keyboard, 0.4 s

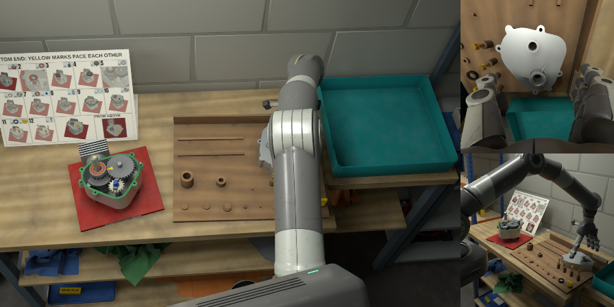R 246 1329 946, 0 100 0, 0 0 100, 152, tips 0 -92 176, 30 91 178, 0 90 178, -30 91 178. Base. Camera 1441, 4 84 54, 100 -4 0

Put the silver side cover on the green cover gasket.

> a4 f2 e35
